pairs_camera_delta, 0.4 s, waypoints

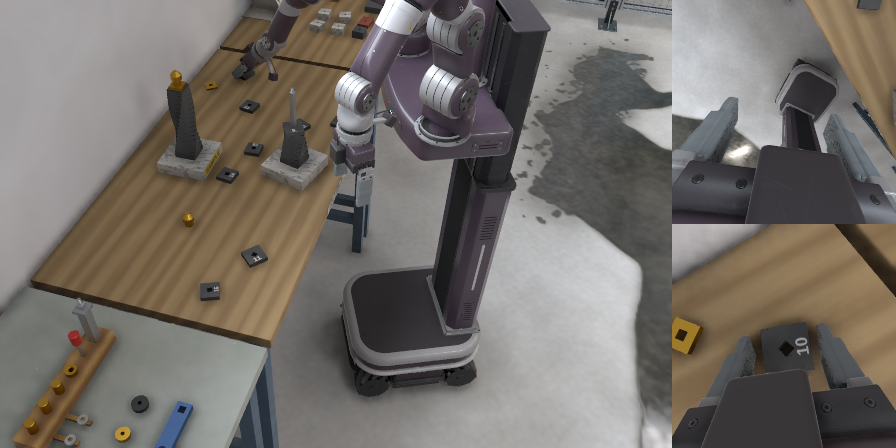R -314 -526 2222, -54 23 81, 62 -55 56, 68. L 32 -82 1361, -2 71 70, -43 -64 63, 94. Base. Camera 1224, 2 -71 -71

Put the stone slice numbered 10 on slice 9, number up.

R: position x=-1 y=+1 z=+3 rotation rx=+0.1 ry=-0.1 rz=+0.1 | L: position x=+0 y=+0 z=+0 rotation rx=-0.1 ry=+0.2 rz=+0.3 | base forward=-1 left=+0 turn_left=+0.0
